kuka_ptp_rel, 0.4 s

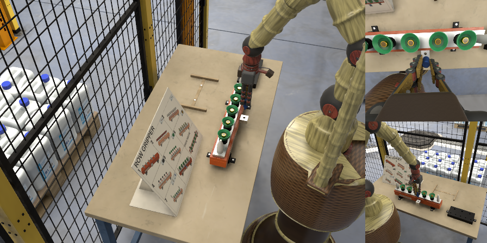R joints 10 -6 43 114 -1 28 -29, 410 -67 990, 0 -1 -100, 34 -94 1, 18. Torso joints 303. Base. Camera -142 1054 2136, 44 -54 -72, -79 -61 -2

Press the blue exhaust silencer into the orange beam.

PTP_REL {A1 -0.31, A2 0.51, A3 0.64, A4 0.02, A5 0.03, A6 -1.20, A7 0.29}
GRIP(8.6)
